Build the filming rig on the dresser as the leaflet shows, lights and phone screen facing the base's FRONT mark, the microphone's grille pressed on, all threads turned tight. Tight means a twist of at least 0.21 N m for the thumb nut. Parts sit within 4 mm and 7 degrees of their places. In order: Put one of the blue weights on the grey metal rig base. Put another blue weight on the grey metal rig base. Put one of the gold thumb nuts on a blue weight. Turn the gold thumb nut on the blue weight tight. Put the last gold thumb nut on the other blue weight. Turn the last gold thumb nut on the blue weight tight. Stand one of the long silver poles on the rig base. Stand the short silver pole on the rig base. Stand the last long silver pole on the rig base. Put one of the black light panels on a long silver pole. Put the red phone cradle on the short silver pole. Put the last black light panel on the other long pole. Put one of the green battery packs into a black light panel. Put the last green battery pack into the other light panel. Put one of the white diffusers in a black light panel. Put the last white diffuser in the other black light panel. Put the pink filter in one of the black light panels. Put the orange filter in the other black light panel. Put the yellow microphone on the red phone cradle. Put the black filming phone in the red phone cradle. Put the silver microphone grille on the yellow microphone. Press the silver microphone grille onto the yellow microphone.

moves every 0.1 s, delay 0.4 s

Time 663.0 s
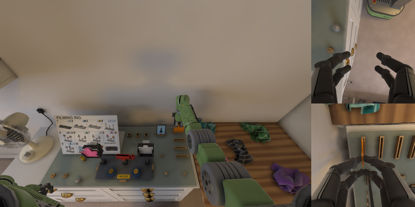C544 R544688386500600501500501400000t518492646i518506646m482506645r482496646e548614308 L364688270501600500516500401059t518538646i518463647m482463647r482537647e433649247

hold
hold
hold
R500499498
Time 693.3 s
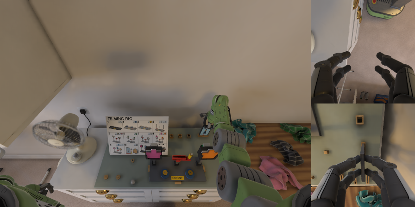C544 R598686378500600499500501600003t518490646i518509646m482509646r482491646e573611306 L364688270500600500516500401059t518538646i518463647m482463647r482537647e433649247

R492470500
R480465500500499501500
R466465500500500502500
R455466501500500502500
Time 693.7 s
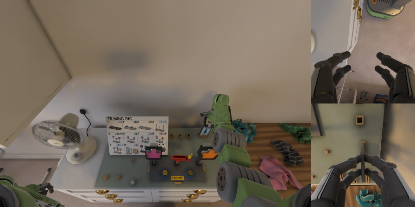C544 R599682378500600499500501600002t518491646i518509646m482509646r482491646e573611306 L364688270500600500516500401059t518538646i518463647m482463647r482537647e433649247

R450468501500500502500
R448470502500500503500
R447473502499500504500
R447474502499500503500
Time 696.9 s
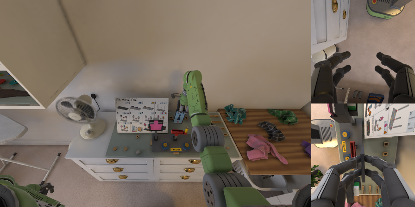C545 R544647381492600500501500600002t518491646i518509646m482509646r482491646e550603305 L364688270501600500516500401059t518538646i518463647m482463647r482537647e433649246

hold
R501499499
R502495488
R503492476
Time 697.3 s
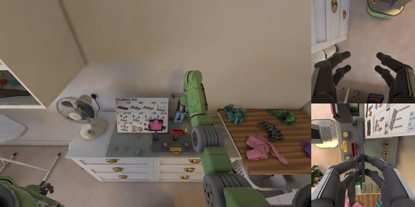C544 R544647382492600500501500600002t518491646i518509646m482509646r482491646e550603307 L364688271501600500516500401059t518538646i518463647m482463647r482537647e433649248

R503495470
R503501471500501500500e501506477
R502509481e500506485
R502514493e500507495
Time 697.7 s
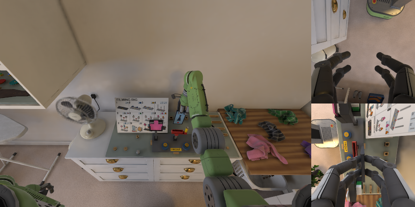C544 R544646377492600500501500600002t518491646i518509646m482509646r482491646e550605301 L364688270501600500516500401059t518538646i518463647m482463647r482537647e433649246

R501511499e500505500
hold
hold
hold
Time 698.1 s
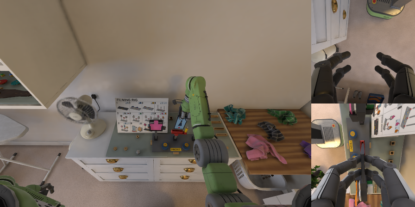C544 R545649370492600501502500600002t518491646i518509646m482509646r482491646e550609296 L364689271501600500516500401059t518538646i518463647m482463647r482537647e433649248

R501498497500500500500
R501498498
R501500499500500501500
R501504498501499503500
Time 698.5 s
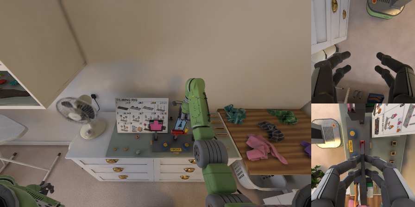C544 R545650369492600500502500600002t518491646i518509646m482509646r482491646e550609295 L364689270501600500516500401059t518538646i518463647m482463647r482537647e433649247

R500507498
R500508498501500501500
R500510498i501471483
R499513498
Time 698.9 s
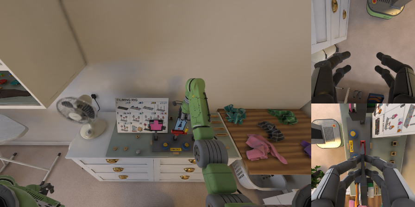C544 R545651369489599501501499600002t518491646i518509646m482509646r482491646e551610295 L364689270501600500516500401059t518538646i518463647m482463647r482537647e433649247

R499511499
R500505499
R501500499
hold
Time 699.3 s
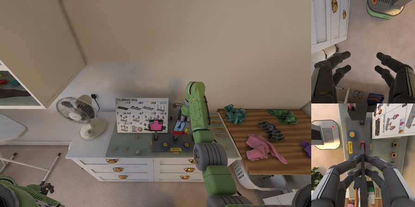C544 R544657369489599501501499600002t518491646i518509646m482509646r482491646e551614294 L364689270501600500516500401059t518538646i518463647m482463647r482537647e433649247

hold
hold
hold
R501499498
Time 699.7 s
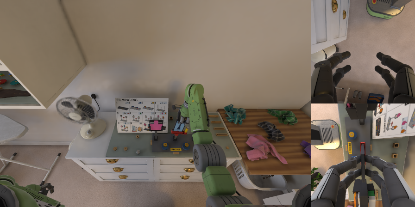C544 R544658369489599501501499600002t518491646i518509646m482509646r482491646e551615293 L364689270501600500516500401059t518538646i518463647m482463647r482537647e433649247

hold
hold
hold
Rt500511495i500484493m500484492r500516492
Rt500501500i500499500m500499500r500501500
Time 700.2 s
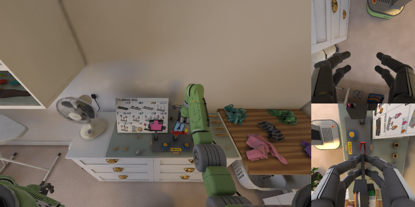C544 R544658369489599501501499600002t518491646i518509647m482509646r482491646e551615293 L364689270501600500516500401059t518538646i518463647m482463647r482537647e433649247

Rt500499500i500501500m500501500r500499500
Rt500499500i500501500m500501500r500499500
Rt500498499i500501499m500501499r500499499
Rt500498499i500502499m500502499r500498499
Rt500491500i500509500m500509500r500491500
Rt500493500
Rt500495501
hold
R501493499
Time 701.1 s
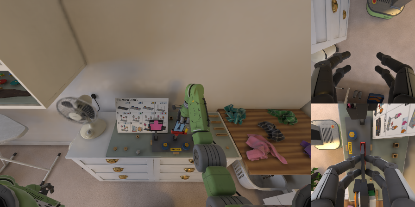C544 R544658369489599501501499600009t518487646i518512646m482512646r482488646e551615293 L364689270501600500516500401059t518538646i518463647m482463647r482537647e433649247

R501483499
R500476497500499500500t500494500i500505500m500505500r500495500
R499476494500497500500t500493500i500507500m500507500r500493500
R492481485500493499500e495485490 Le500501500
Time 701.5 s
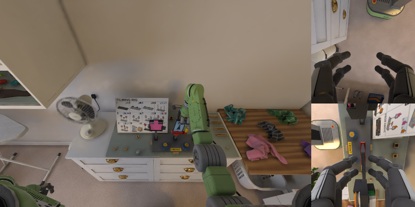C544 R544657369489599501501499600024t518480647i518520647m482520647r482480646e551614293 L364689270501600500516500401059t518538646i518463647m482463647r482537647e433649247

R480490470500487498500e490488476 Le500502500
R468501461500482497500e486494467
R460511459500478496500e484502467
R457519463500475496500e484510472
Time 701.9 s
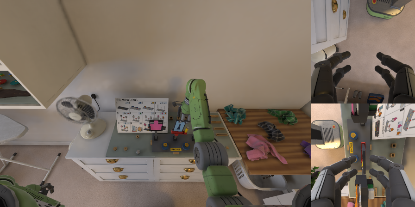C544 R543648367489599501498498600034t518475647i518525647m482525647r482475646e550608292 L364689270501600500516500401059t518538646i518463647m482463647r482537647e433649247

R455526469500473496500e485514477
R454530474501472496500e485516481
R454532478502471497500e485516485
R454534481503470497500e486515488
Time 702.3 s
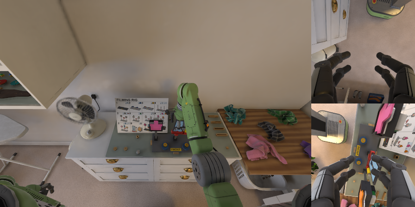C544 R528650352494600500469498595037t518473647i518527647m482527647r482473646e543610278 L364689271501600500516500401059t518538646i518463647m482463647r482537647e433649248

R454536483503471497500e485517492
R455537486503472498500e485520495 Le499501500
R456538489504472499500e484517497
R457540493504474499500
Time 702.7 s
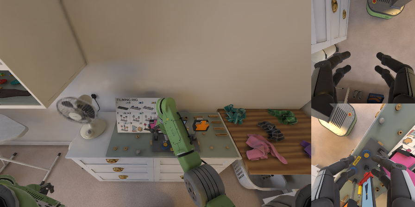C544 R508663341501600501432500573038t518473647i518527647m482527647r482473646e537616270 L364688271500600500516500401059t518538646i518463647m482463647r482537647e433649248

R458543495504475500500
R461543498504478501500
R466544499504481501500
R476538501503486501500
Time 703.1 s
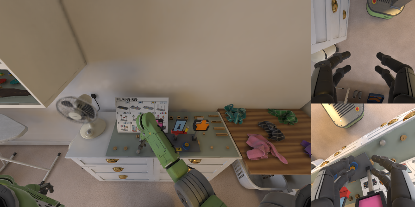C544 R488679336504600507407501538038t518473647i518527647m482527647r482473646e529622270 L364687271501600500516500401059t518538646i518463647m482463647r482537647e433649248

R488530503502492501500
R497519503
R501508501
R502501500501500501500
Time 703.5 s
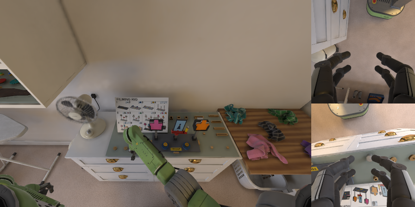C544 R472698336502599512400501507038t518473647i518527647m482527647r482473646e522626272 L364687271500600500516500401059t518538646i518463647m482463647r482537647e433649248

hold
hold
R502509503
R502520506
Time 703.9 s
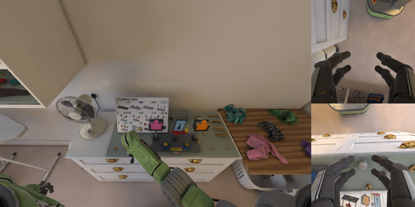C544 R469705337501599514400501502038t518473647i518527647m482527647r482473646e521628273 L364687271501600500516500401059t518538646i518463647m482463647r482537647e434649248

R501523506500500501500
R501520504500500501500t500503500i500496500m500497500r500503500
R502512501t500506500i500494500m500495500r500505500
Rm500495500
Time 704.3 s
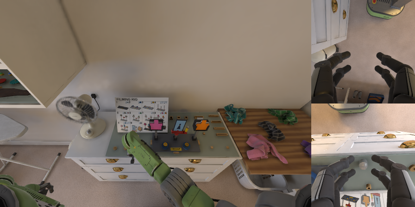C544 R470708338501599514400501502038t518473647i518527647m482527647r482473646e520628275 L364687271501600500516500401059t518538646i518463647m482463647r482537647e433649248

Rt500505500i500494500m500495500r500505500
Rm500495500r500505500
Rt500505499i500493498m500494499r500506499
R500497499t500510496i500486494m500486495r500514495
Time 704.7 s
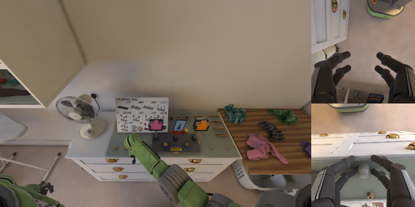C544 R470716339500599514400500502029t518477647i518523647m482524647r482476646e519629276 L364687271501600500516500401059t518538646i518463647m482463647r482537647e434649247

R501486498500502500500t500499500i500501500m500498500r500502500
R502471497500504500500t500496501m500498500
R503457497499507500500t500495502e504488495
R505447499499510500500i500503501r500503500
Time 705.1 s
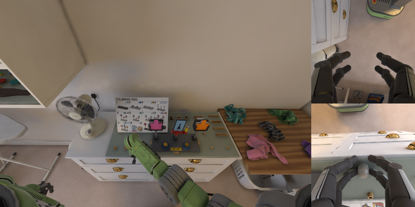C544 R470715339500599514400500502017t518483646i518516646m482520647r482480647e519629276 L364687271501600500516500401059t518538646i518463647m482463647r482537647e433649248

R507443501499513500500m500497499
R510443501498515500500r500504499
R513442503498517500500m500496499r500504499
R517444503498519501500
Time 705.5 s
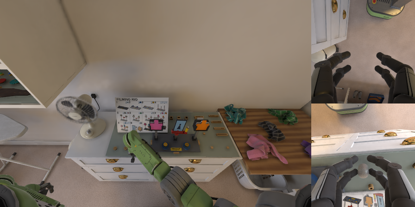C544 R470702339501599513401499510020t518482646i518518646m482520647r482479647e522626273 L364688271501600500516500401059t518538646i518463647m482463647r482537647e434649247

R523445505499520501500r500505499
R529448506498521501500m500496499e508476505 Le500501500
R535453507498522501500m500495499r500505498
R541458509498523501500r500505498
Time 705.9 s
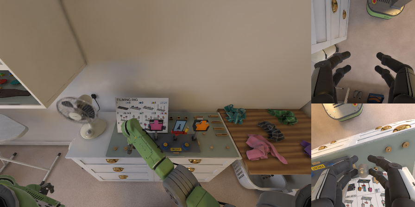C544 R475677340502599511406498533020t518482647i518518646m482520647r482480647e524619274 L364688271501600500516500401059t518538646i518463647m482463647r482537647e434649248

R546465512498523501500
R550472514498523501500m500494498r500505498
R554480515498523501500
R556486517499523501500r500506498
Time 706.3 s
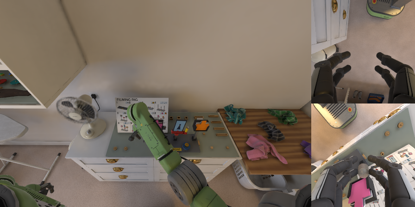C544 R488656343503600509421497561020t518482647i518518646m482520647r482480647e529611275 L364688271501600500516500401059t518538646i518463647m482463647r482537647e434649248

R557491518499522500500m500494498
R556495519499521500500m500493498e518493512
R555500520499520501500e518495514
R555503521500519501500r500507498
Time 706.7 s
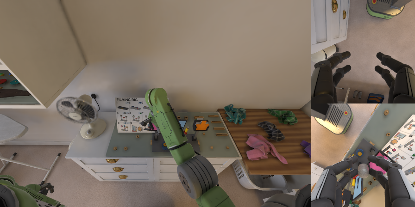C544 R510645349502600505447497585020t518482647i518518646m482520647r482480647e537606278 L364688271501600500516500401059t518538646i518463647m482463647r482537647e433649248

R554507522500518501500
R550510522500516500500
R540514519501513500500m500492498
R528518513501509500500
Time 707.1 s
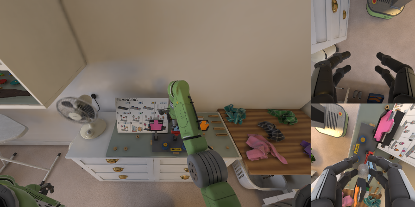C544 R534644358502600503476498597020t518482647i518518646m482520647r482480647e545605285 L364688271501600500516500401059t518538646i518463647m482463647r482537647e433649248

R514524506501505500500r500508498
R504528501m500492497
R500529498
R499528498e499513495
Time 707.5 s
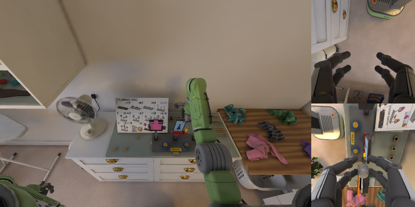C544 R553649367501600502498498600020t518482647i518518646m482519647r482480647e551608291 L364688270501600500516500401059t518538646i518463647m482463647r482537647e433649247

R500526499r500509498
R501522499
R501513499m500492497
Rr500509497 L501499499
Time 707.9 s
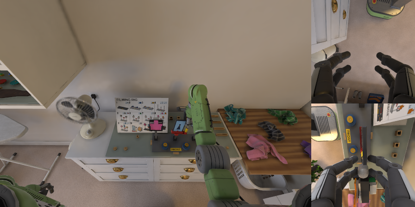C544 R555661368501600502501498600020t518482647i518518646m482519647r482480647e552615291 L364688270501600500516500401059t518538646i518463647m482463647r482537647e433649247

Rm500491497
Rr500510497
hold
R500503500499500500500
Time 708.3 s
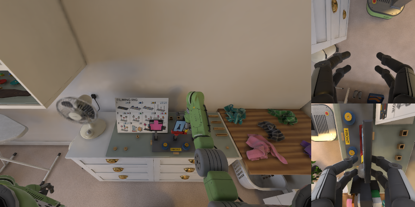C544 R555669368501600502501497600020t518482647i518518646m482519646r482480647e552618290 L364688270501600500516500401059t518538646i518463647m482463647r482537647e433649247

R499506501498500499500r500510496
R499508501498500499500
R500508500
R500507498m500490498
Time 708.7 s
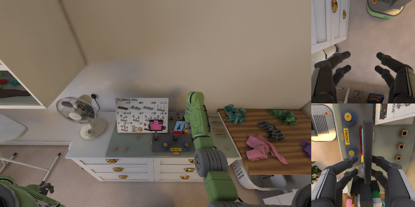C544 R555669368501600503501497600020t518482647i518518646m482519646r482481647e552618291 L364688270501600500516500401059t518538646i518463647m482463647r482537647e433649247

Rr500510497
hold
hold
hold
